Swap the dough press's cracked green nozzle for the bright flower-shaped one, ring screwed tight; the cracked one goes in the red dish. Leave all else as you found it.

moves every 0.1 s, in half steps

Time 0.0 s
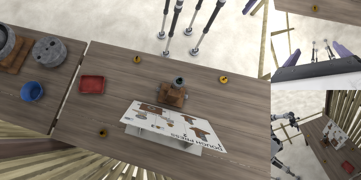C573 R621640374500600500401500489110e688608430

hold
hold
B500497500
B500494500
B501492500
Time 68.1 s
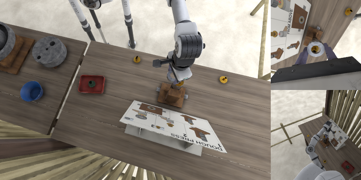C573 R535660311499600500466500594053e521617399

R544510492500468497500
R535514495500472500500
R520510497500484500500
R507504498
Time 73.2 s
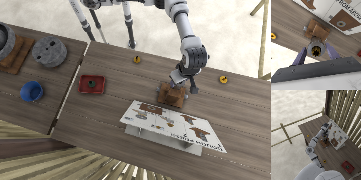C573 R543675310500600500410500457065e525635397

R499498499500454500500
R500500500500412500500
R500500500500392500500
R500500500500388500500e500498503
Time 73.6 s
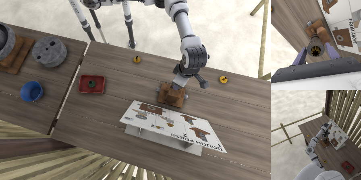C573 R542675310500600500453500412065e525634397

R500500500500388500500
R500500500500388500500
R500500500500388500500
R500500500501388501500
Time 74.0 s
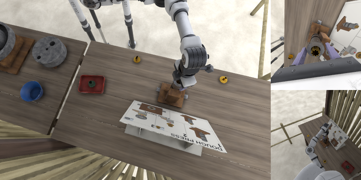C573 R542675310500600500535500406065e525633398

R500500500501390501500
R500498500500390500500
R500500500501388499500e499496501
R500500500501388499500
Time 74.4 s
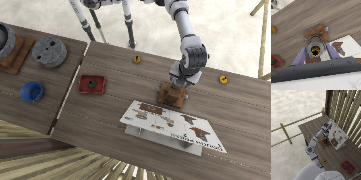C573 R542675310500600500593500463065e525632398

R499500499500388500500
R500500500500388500500
R500500500500388500500
R500500500500388500500
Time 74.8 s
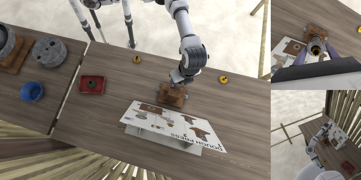C573 R542675310500600500590500544065e524630398

R500500500500390500500
R500498500500390500500
R500498500500388500500
R500500500501388501500
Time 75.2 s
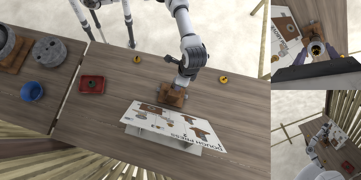C573 R542674310500600499527501596065e524627398

R500500500501388501500e499494499
R499500499501388499500
R497500500501388499500
R500500500500396500500
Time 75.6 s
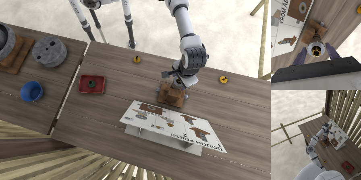C573 R542674310500600500447500585065e523624398

R501500501500436500500
R500500500500476500500
hold
R500500500500500500460
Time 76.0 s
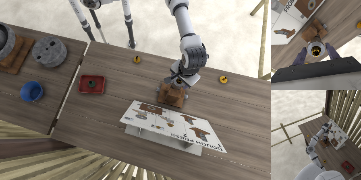C573 R542675310500600500432500573065e523623398

R500500500500502500460
R500500500500502500460
R500500500500500500460
R501500499500500500490
R501500499500500500490
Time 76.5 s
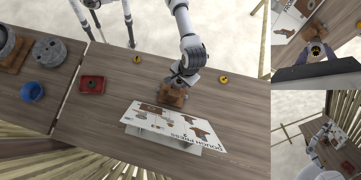C573 R542675310500600500432500573053e523623398

R501500499500508500490
R501500499500546500500
R501500499500588500500
R501500499499608501500
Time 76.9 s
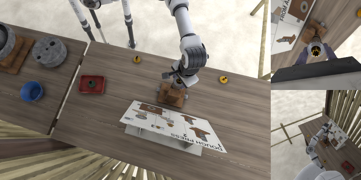C573 R542675310500600500460500591053e523624398

R501500499499614501500
R501500499499614501500
R501500499497614500500
R503500497497614500500
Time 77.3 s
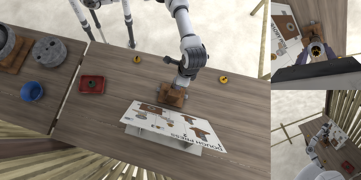C573 R542675310500600500541500591053e524627398

R503500497497612500500
R501500496497612500500
R501500496497614500500
R501500496497614503500
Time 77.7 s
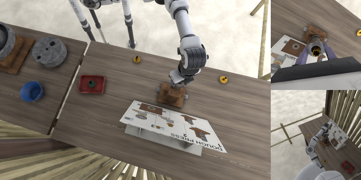C573 R542675310501600501595499531053e524630398

R501500496497612503500
R501500496497612503500
R500500497497614503500
R500500497497614503500
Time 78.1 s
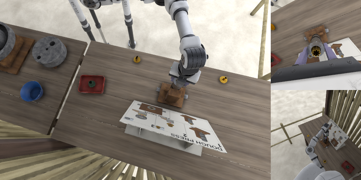C573 R542675310501600500586499450053e525632398

R500502497500612503500
R500502497500612503500
R500502497500614503500
R500502497500614500500
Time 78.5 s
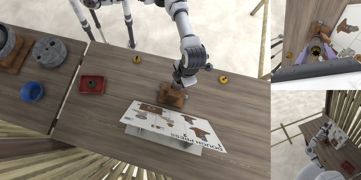C573 R542675310500600500521500402053e525633398

R500502497500612500500
R499502499500612500500
R499502499500612500500
R499502499500614500500
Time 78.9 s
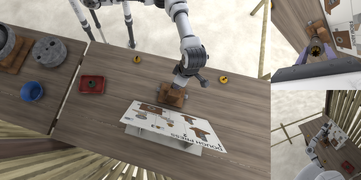C573 R542675310500600500441500419053e525635397

R499502499500606500500
R499502499500566500500
hold
hold
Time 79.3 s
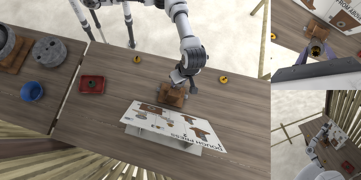C573 R542675310500600500409500458053e525635397

hold
R500502500500500500512
hold
hold
hold
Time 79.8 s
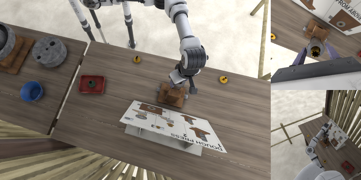C573 R542676310500600500409500458065e525636397

hold
hold
R500498500500474500500
R500498500500430500500
R500500500500400500500
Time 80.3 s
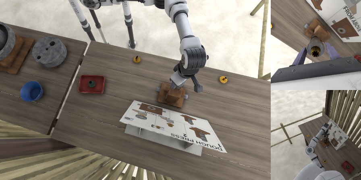C573 R542675310500600500429500430065e525635397

R500500500500390500500e500500500
R500500500500388500500
R500500500501388501500
R500500500501388501500
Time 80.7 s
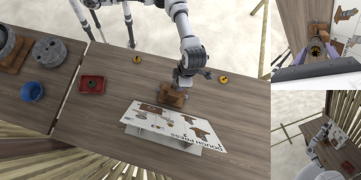C573 R542675310500600500504500400065e525634397

R500500500500388500500
R500500500500390500500
R500500500500390500500
R500500500500388500500
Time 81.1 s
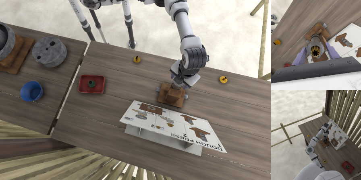C573 R542675310500600500577500436065e525633398

R500500500501388499500
R500500500501388499500
R500500500500388500500e500498500
R500500500500388500500
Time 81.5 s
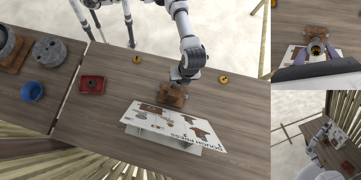C573 R542675310500600500599500514065e525631398

R500500500500388500500
R500498500500388500500
R500500500500388500500
R500500500500390500500
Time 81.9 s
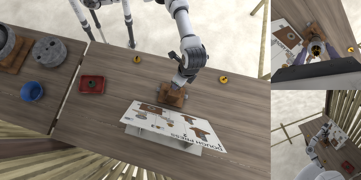C573 R542675310500600500556500583065e524629398

R500500500500390500500
R500498500500388500500
R500500500501388501500
R500500500501414501500
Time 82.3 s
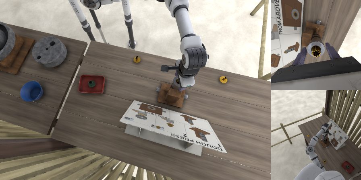C573 R542675310500600500478500598065e523626398

R500500500500458500500
hold
R500500500
R500500500500500500460
R500500500500500500460
R500500500500500500460
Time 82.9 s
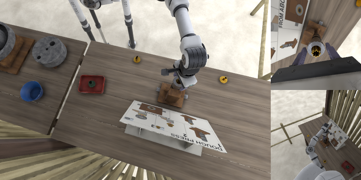C573 R542675310500600499468501595065e523625399

hold
R500500500500500500460
R500500497500500500490
R500500497500526500490
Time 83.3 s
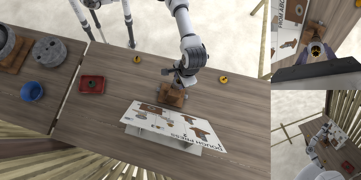C573 R542675310500600500468500595052e523625398

R500500497500570500490
R500500497500600500500
R500500497499612499500
R500500497497614500500
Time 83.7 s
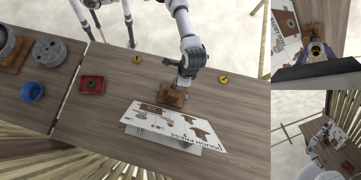C573 R542675310500600500531500595052e524627398

R500500497499614501500
R500500497499612501500
R500500497497612500500
R500502497497614500500
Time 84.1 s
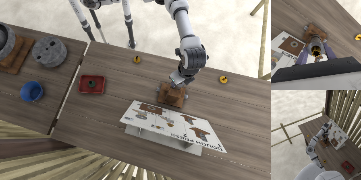C573 R542675310501600501591499541052e524630398

R500502497499614501500
R500502497499614501500
R500502497497612503500
R500502497497612503500
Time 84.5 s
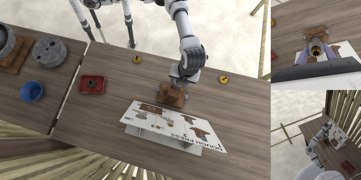C573 R542675310501600500591499459052e525632398

R500502497500614503500
R500502497500614503500
R500502497500612503500
R500502497500612503500
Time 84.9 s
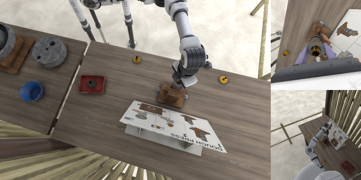C573 R542676310501600500531499405052e525633398

R500502497500614503500
R500502497501614501500
R500502497500612500500
R500502497500612500500
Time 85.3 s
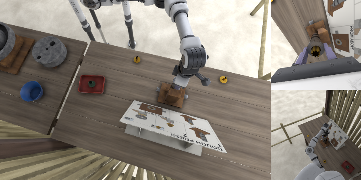C573 R542676310500600500450500413052e525635398

R500502497500614500500
R500502497500588500500
R500502497500544500500
hold
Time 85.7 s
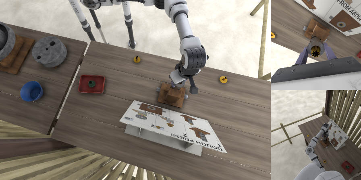C573 R542676310500600500410500457052e525636397

hold
R500502497500500500513
hold
hold
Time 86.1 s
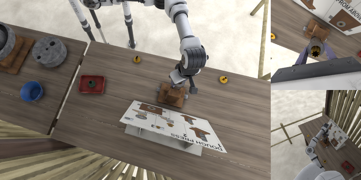C573 R542676310500600500409500458059e525636397

hold
R501500501500492500500
R501498501500454500500
R500498500500412500500
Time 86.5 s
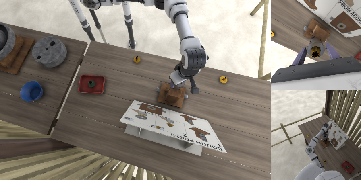C573 R542676310500600500416500445065e525636397

R500500500500392500500e501504499
R500500500500390500500
R500500500500388500500
R500500500500388500500
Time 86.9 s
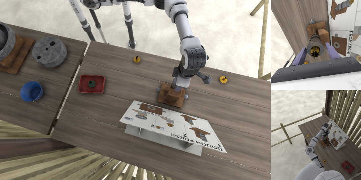C573 R542676310500600500483500401065e525636397

R500500500501388501500
R500500500501388501500
R500500500500388500500
R499500501501388499500
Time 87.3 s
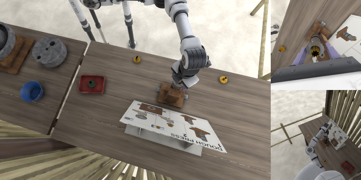C573 R542676310500600500562500421065e525634397

R500500500500388500500
R500500500500390500500
R501500501500390500500
R500500500500388500500
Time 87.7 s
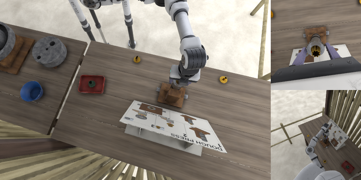C573 R542676310500600500600500493065e525632398

R500500500500388500500
R500500500501388501500
R500500500501388501500
R499498499501388499500
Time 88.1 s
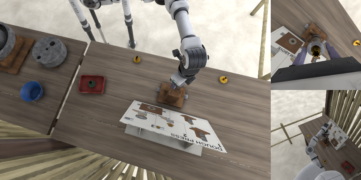C573 R542676310500600500572500570065e524630398

R500498500501388499500
R500500500500390500500
R500500500500390500500
R499500501500388500500
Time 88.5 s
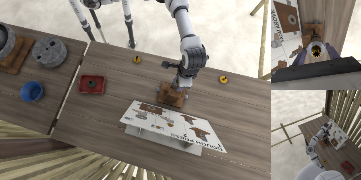C573 R542676310500600500497500600065e524627398

R500500500500388500500
R500500500500396500500e499494499
R500500500501434501500
hold
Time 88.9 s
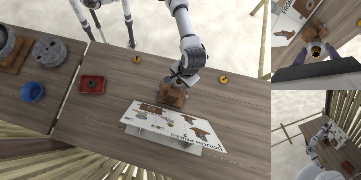C573 R542676310500600499433500574065e523625399

hold
R500500500500500500460
R500500500500500500460
R500500500500500500460
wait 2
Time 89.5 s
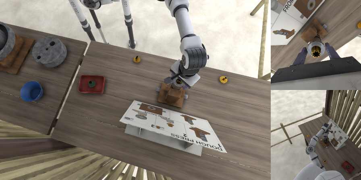C573 R542676310500600500432500573056e523625398

R500500500500500500460
R501500499500500500490
R501500499500500500490
R501500499500508500490
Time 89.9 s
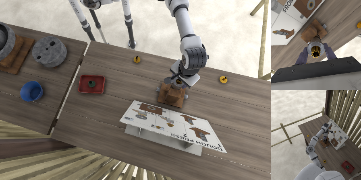C573 R542676310499600500432500574052e523625398

R501500499499544499500
R501500499499582499500
R501500499499602499500
R501500499499606499500
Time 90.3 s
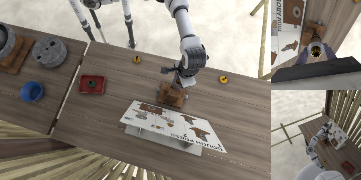C573 R542676310500600500486500599052e524627398

R501500499497604500500
R501500499497604500500
R501502499497606500500
R500502497497606500500
